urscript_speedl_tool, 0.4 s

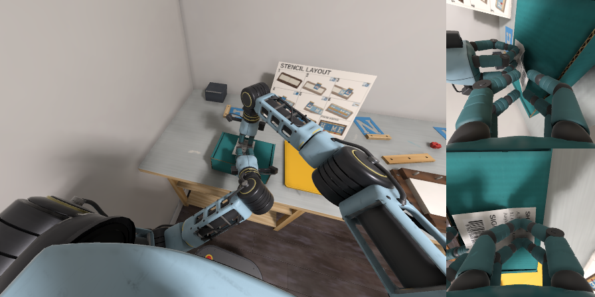R 98 469 416, 0 100 4, 32 -4 95, 0, tips 18 -4 130, 19 5 130, -19 7 130, -19 -3 130. L 72 447 332, -2 46 89, 1 89 -46, 9, tips 19 17 131, 19 -8 128, -19 -8 128, -19 11 129. Base. Camera 568, 0 78 63, 100 0 0

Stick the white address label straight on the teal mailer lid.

speedl(in_tool([0.000, 0.000, 0.000, 0.00, 0.00, 0.00]), a=5) # right
rq_move(255) # right
set_thumb([0.000, 0.000, 0.000]) # right
set_index([0.000, 0.000, 0.000]) # right
set_middle([0.000, 0.000, 0.000]) # right
set_ring([0.000, 0.000, 0.000]) # right
speedl(in_tool([-0.007, 0.006, -0.019, 0.00, -0.06, -0.03]), a=5) # left
rq_move(215) # left
set_thumb([0.001, 0.007, 0.005]) # left
set_index([0.000, -0.028, 0.009]) # left
set_middle([0.000, -0.029, 0.009]) # left
set_ring([0.000, 0.023, 0.009]) # left
set_base([0.000, 0.000, 0.000])
